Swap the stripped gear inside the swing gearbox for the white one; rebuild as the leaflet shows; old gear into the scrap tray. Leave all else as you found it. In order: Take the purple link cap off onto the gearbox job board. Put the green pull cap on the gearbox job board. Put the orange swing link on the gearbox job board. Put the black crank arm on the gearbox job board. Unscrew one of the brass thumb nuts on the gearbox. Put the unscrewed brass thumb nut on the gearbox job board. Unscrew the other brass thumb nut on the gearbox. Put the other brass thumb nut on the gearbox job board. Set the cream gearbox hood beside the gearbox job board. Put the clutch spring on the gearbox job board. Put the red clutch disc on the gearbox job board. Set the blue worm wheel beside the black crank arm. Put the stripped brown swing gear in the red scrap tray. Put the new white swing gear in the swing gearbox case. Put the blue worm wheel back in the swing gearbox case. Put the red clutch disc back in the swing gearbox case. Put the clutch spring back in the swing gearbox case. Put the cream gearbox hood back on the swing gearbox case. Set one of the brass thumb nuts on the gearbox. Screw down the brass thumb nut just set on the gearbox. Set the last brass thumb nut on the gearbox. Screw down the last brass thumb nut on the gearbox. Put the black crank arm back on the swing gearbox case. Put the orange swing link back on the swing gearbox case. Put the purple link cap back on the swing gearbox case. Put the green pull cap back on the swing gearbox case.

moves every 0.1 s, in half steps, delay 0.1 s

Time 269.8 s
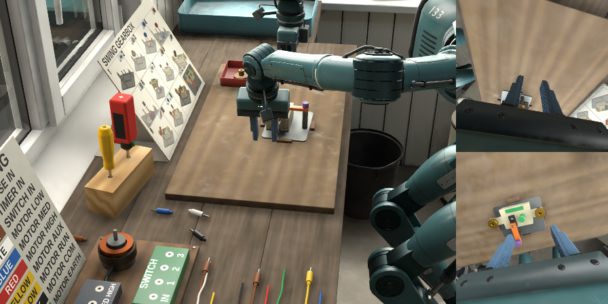C532 R536701672500600500523500597072e574652735 L515710605504598519402500518032e563642541

R550450542 L457476422471508506500
R539462532 L466482440478506505500
R521480516 L481490467487502503500
R507494505
L499502498
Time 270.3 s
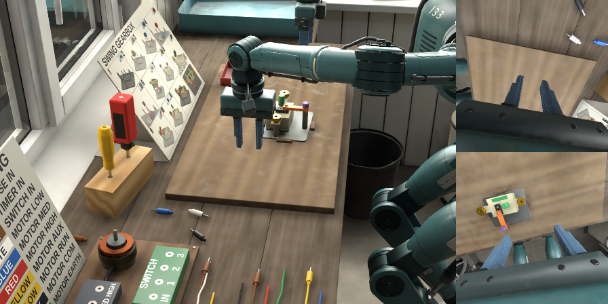C532 R546691680500600500523500597079e581648745 L507705590501600500403500522032e563638543

L500502500
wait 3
L500500500
R503500500
hold
R500500500
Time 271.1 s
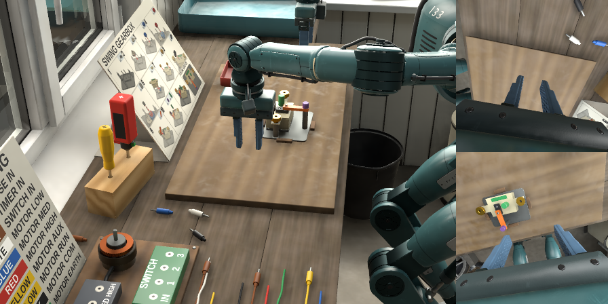C532 R546691680500600500523500597079e581648745 L507705590500600500403500522032e563638543

hold
hold
hold
hold
hold
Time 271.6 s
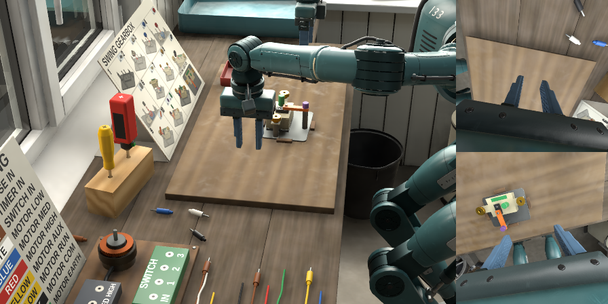C532 R546691680500600500523500597079e581648745 L507705590500600500403500522032e563638543

hold
hold
hold
hold
hold
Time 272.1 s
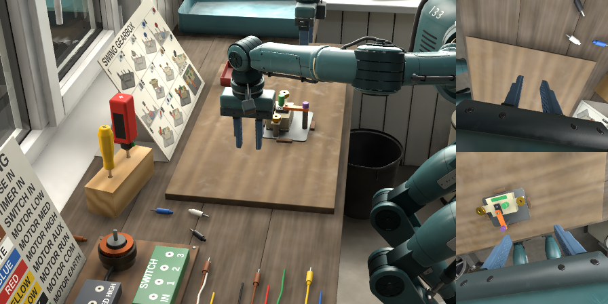C532 R546691680500600500523500597079e581648745 L507705590500600500403500522032e563638543

done
